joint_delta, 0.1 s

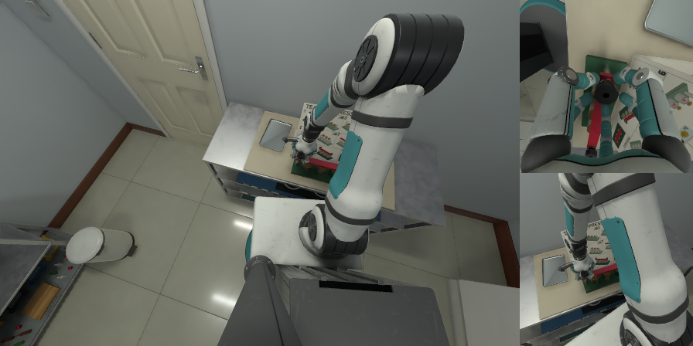R joints -1 29 129 0 23 57, 457 6 146, 0 0 -100, 56 -83 0, 45, tips 0 -30 146, 30 -10 147, 18 25 146, -18 25 147, -29 -9 147. Torso joints 797. Base. Camera 1 191 919, 40 2 -92, 6 -100 0

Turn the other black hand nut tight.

R500500499499501236501t500500500i500500500m500500499r500499500l500500499
